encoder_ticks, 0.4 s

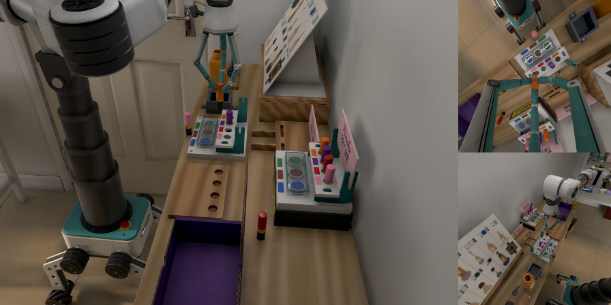R joints 88 44 -81 127 93 -97 57, 465 -115 1045, -1 0 -100, 90 43 -1, 13, tips 0 -12 198, 11 7 199, -12 7 199. Torso joints 415. Base. Camera 572 -964 1486, -8 79 -61, 99 10 1
3045,2552,1128,3494,3102,944,2696,13,0,-12,198,11,7,199,-12,7,199,415,0,0,2048

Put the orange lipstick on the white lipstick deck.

3022,2409,1090,3405,3047,971,2748,0,0,2,194,-8,-4,191,8,-5,190,416,0,0,2048
